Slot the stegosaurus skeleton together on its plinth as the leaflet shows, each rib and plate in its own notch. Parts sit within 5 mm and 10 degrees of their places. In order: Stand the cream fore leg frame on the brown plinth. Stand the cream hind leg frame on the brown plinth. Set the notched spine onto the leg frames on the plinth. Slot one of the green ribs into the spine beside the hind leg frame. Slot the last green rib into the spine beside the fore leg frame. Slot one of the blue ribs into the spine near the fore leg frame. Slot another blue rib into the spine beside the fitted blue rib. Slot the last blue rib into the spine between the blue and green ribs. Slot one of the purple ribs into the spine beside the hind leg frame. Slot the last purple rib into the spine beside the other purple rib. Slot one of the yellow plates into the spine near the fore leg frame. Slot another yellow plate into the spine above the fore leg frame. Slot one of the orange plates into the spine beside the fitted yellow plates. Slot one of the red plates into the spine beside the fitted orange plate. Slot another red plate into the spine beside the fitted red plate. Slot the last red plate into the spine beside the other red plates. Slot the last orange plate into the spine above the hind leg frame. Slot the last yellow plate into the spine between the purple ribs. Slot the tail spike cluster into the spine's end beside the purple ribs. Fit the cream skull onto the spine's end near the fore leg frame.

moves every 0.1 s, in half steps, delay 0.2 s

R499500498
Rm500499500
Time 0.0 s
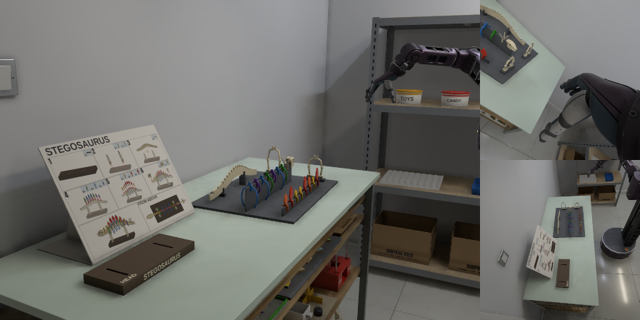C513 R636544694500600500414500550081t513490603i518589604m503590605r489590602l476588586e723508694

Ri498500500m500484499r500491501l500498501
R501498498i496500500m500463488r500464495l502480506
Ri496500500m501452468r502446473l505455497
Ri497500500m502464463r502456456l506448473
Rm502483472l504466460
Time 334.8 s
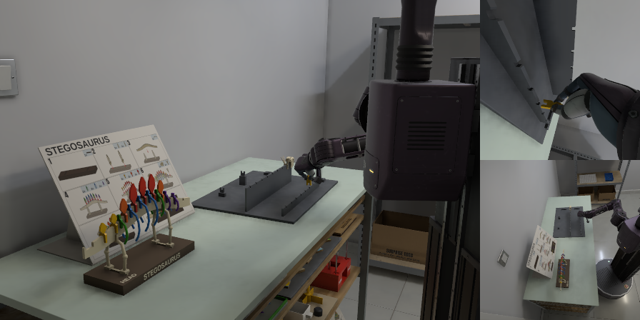C513 R558603626536567565416492554000t514534604i515546606m505538553r492536547l482535543e625556569

hold
R499500498503494503500
R501502498507488504500e516496488
R503502497511484505500e518488489
R503502497511482505500e517480493
R501506496507486504500e509482499
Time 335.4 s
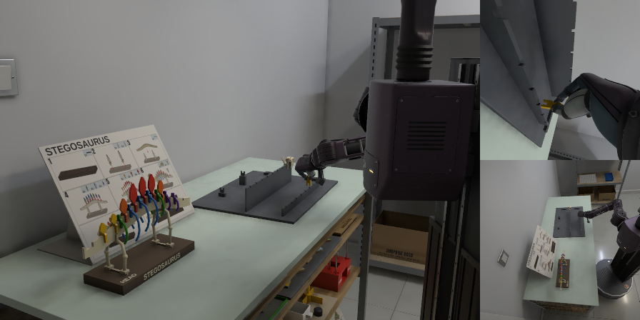C513 R558603626530565570413488549000t514534604i515546606m505538553r492536547l482535543e627555568

R499508498e501486504
R498508499e496492507
R498508499e497500503
R499510498e498504501
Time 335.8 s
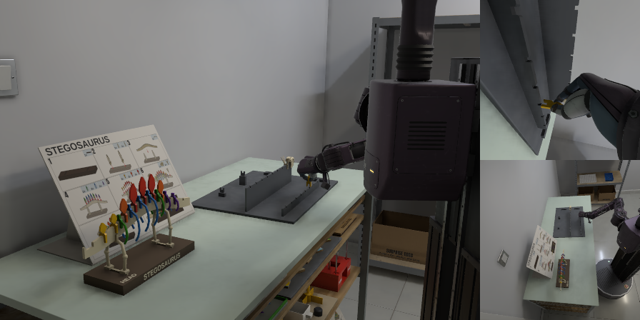C513 R558604626524563573411485543000t514534604i515546606m505538553r492536547l482535543e628552567

R499508498
R498508499
R498508499
R497510497
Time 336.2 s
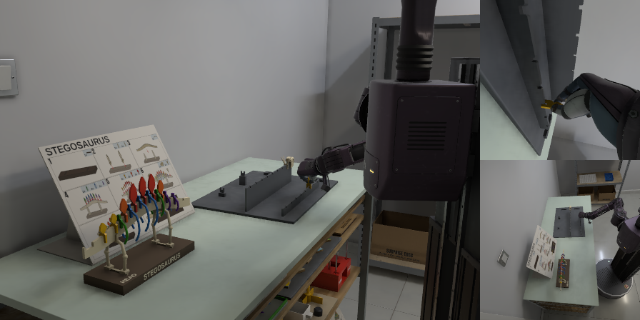C513 R558606626525563573411485543000t514534604i515546606m505538553r492536547l482535543e628553568

R499510498
R499508498
hold
R498502499
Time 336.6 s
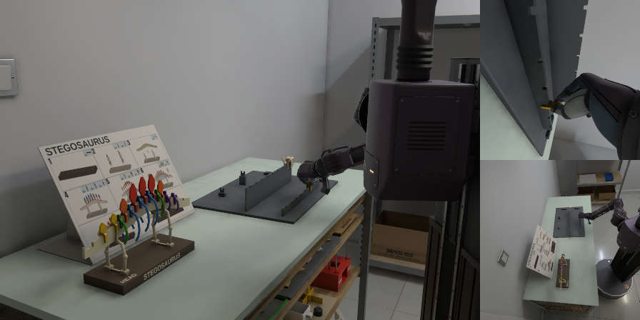C513 R558608626525563573411485543000t514534604i515546606m505538553r492536547l482535543e627554568

hold
hold
hold
hold
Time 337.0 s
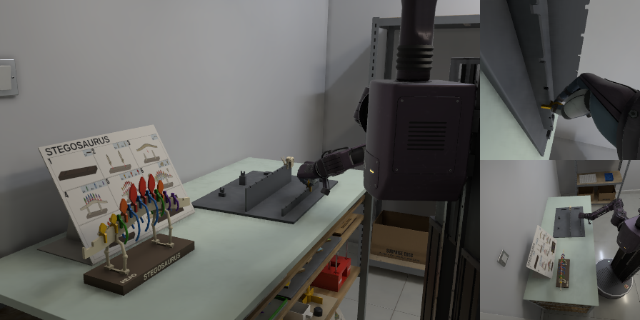C513 R558609626525563573411485543000t514534604i515546606m505538553r492536547l482535543e627554568

hold
R496502499
hold
hold
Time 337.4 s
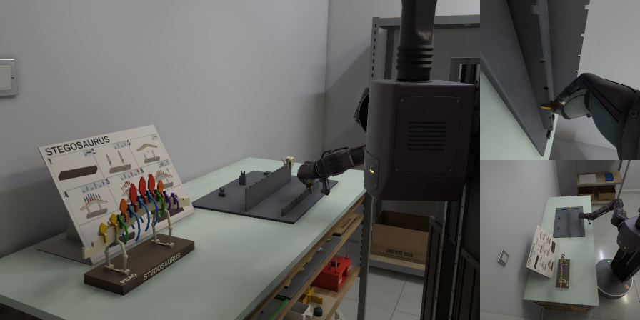C513 R558609626525563573411485543000t514534604i515546606m505538553r492536547l482535543e627554568

Rt503508497i501490496
Rt501504499i500495498
Rt500499500i500501500
Rt500498500i500503500
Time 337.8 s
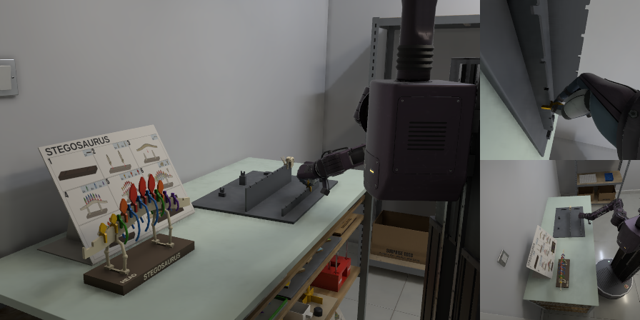C513 R558609626525563573411485543000t513533604i515546606m505538553r492536547l482535543e627554568

Rt500496500i500505500
Rt501493500i499507500m500499503r500499502l500499501
Rt501492500i499505500m500499506r500498505l500498504
Rt501493500i499503500m500498506r500500504l500499503
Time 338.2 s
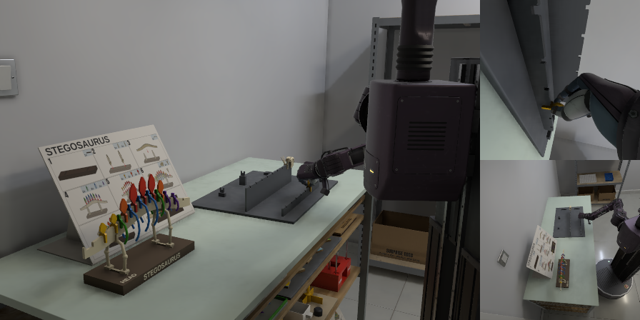C513 R558609626525563573411485543002t512530604i515551606m505538553r492536547l482535543e627554568

Rt500498500r500500502l501499504
R499496498i499500500m500499503r500500502l501499503
R499492498t499502500m500500502
R499474498l500499502
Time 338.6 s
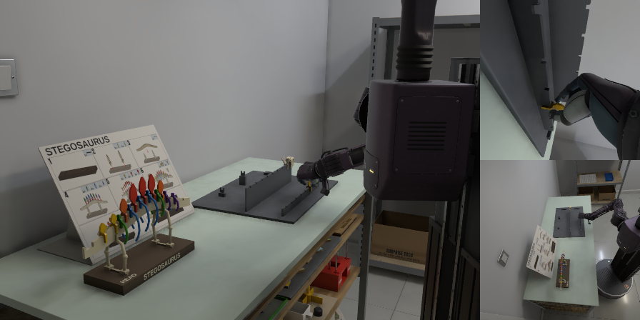C513 R558609626525563573411485543008t513524604i514554606m505536559r492535551l482534547e627555568

R498454499m500501501r500500502
R498438499m500501501l500500501
R499436498m500501501r500500502
R499450498
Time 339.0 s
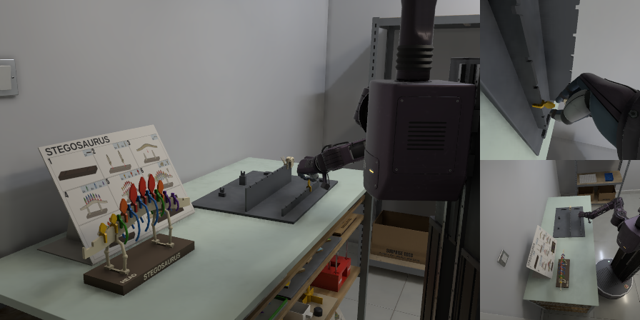C513 R558601626525563573411485543007t512526604i513554606m505536561r492534554l482532550e628549568

R499470498502500501500m500500501
R498488499
hold
hold
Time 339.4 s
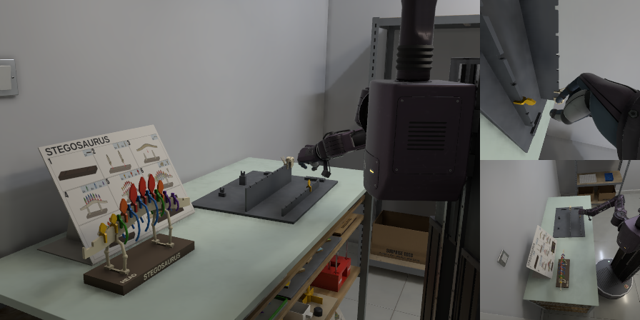C513 R558594626524563574411485543007t512526604i513553606m505536562r492534555l482533550e630545568

hold
B499499499
B493491493
B483480483
B473468474
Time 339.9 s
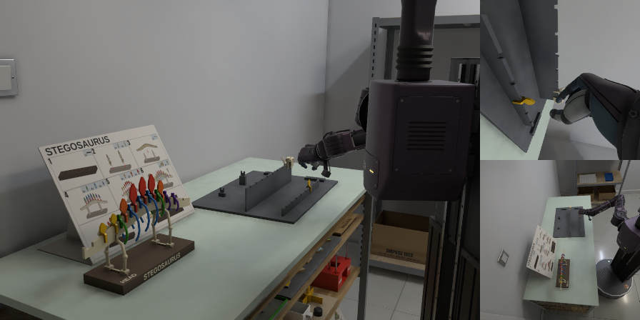C513 R559594626525563574411484543007t512526604i513553606m505536562r492534555l482533550e630545568

B466460468
B463457465
B465460467
B471466472
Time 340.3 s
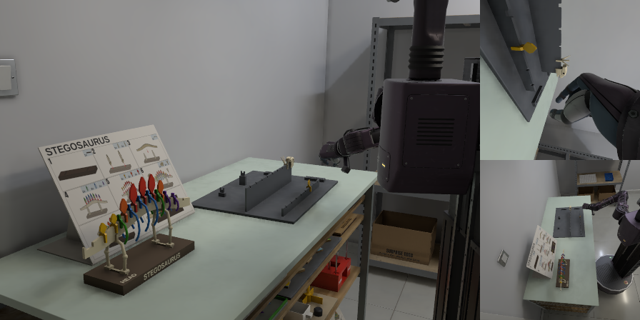C513 R588595645531563571415485551007t512526604i513553606m505536562r492534555l482533550e654545580

B480477481
B490489490
hold
hold
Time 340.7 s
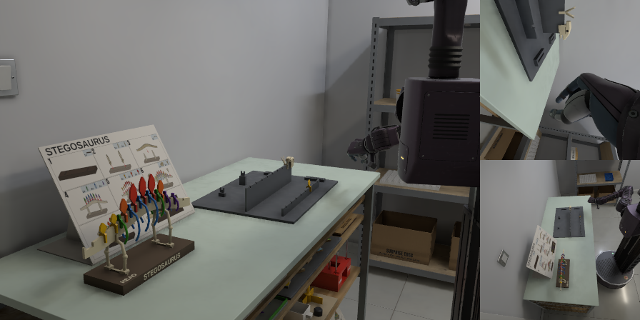C513 R609595655535563569419484556007t512526604i513553606m505536562r492534555l482533550e670545586

hold
hold
hold
hold
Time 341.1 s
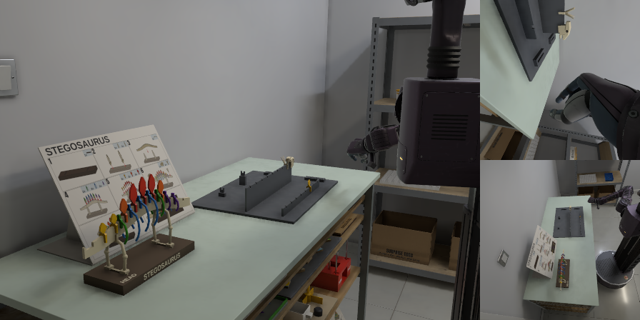C513 R608594654535563569419484556007t512526604i513553606m505536562r492534555l482533550e670545586

hold
R495498496
R491498495496500501500
R476496489491498503500
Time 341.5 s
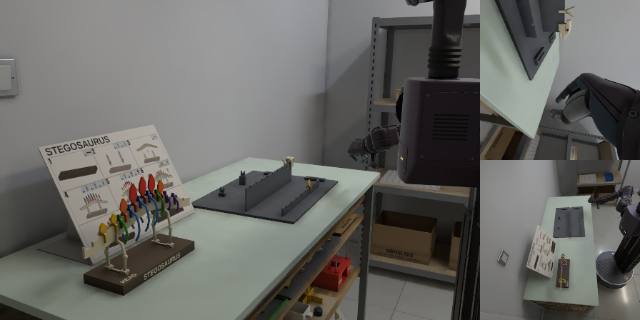C513 R608594654535563569419484556007t512526604i513553606m505536562r492534555l482533550e670545586

R460494480483496507500
R444492470474494511500
R430490462467492513500
R422490460462492514500
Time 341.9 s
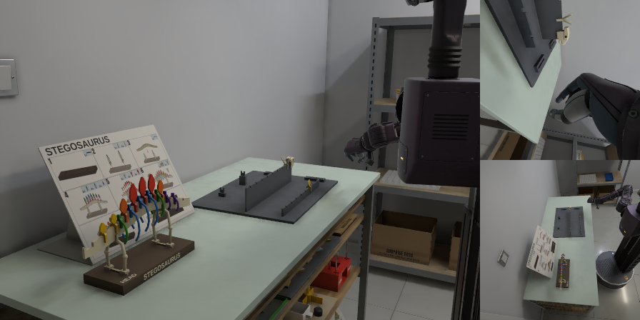C513 R601594650531572563418487556007t512526604i513553606m505536562r492534555l482533550e667542589

R420492459462492514500
R422494460462492516500
R422494460464492516500e465494531
R422494460464492516500e459500531
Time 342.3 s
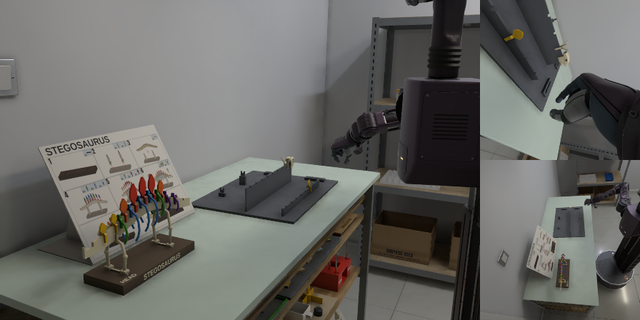C513 R588593643522586546416492554007t512526604i513553606m505536562r492534555l482533550e662539595

R424498462464492514500e459498531
R424502462462492514500e457500531
R424506462464492514500
R431510464467494513500
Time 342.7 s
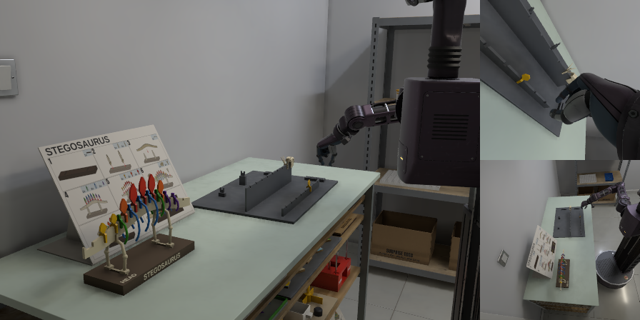C513 R571593634509597521414497550007t512526604i513553606m505536562r492534555l482533550e653538603

R444518470473494513500
R461526478481496509500
R477532487488498505500
R490528493
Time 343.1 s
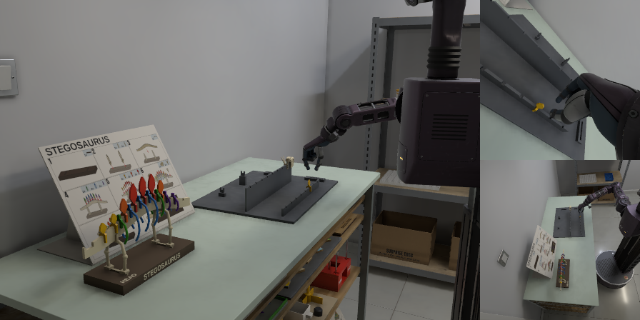C513 R559596627501600502412500547007t512526604i513553606m505536562r492534555l482533550e645538607

R495522496
R499512498
R500506500
hold
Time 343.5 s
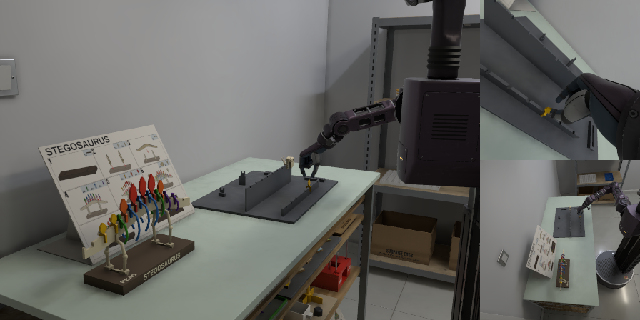C513 R558601627500600500412500547007t512526604i513553606m505536562r492534555l482533550e643537608

hold
hold
hold
R499498498
R499498496
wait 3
